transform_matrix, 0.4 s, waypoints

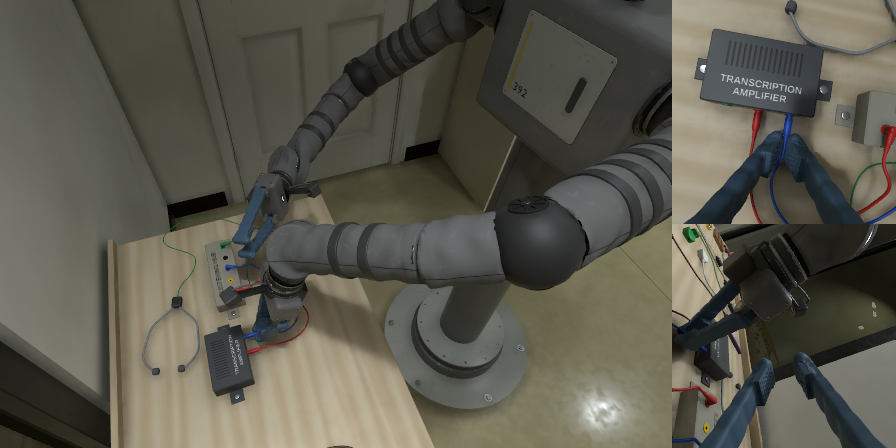R 662 -82 139, 65 75 11, 4 -18 98, 22. L 688 36 18, 34 -4 -94, -13 -99 0, 3. Camera 723 413 784, -28 -56 -78, -89 45 0
right matrix: -0.757 0.043 0.653 0.662 0.636 -0.183 0.750 -0.082 0.151 0.982 0.111 0.139; gripper: 0.022
left matrix: 0.933 -0.125 0.337 0.688 -0.117 -0.992 -0.045 0.036 0.340 0.002 -0.941 0.018; gripper: 0.003

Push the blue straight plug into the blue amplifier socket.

right matrix: -0.757 0.042 0.652 0.662 0.636 -0.183 0.750 -0.081 0.151 0.982 0.111 0.139; gripper: 0.060
left matrix: 0.933 -0.125 0.338 0.686 -0.117 -0.992 -0.044 0.037 0.341 0.002 -0.940 0.019; gripper: 0.018
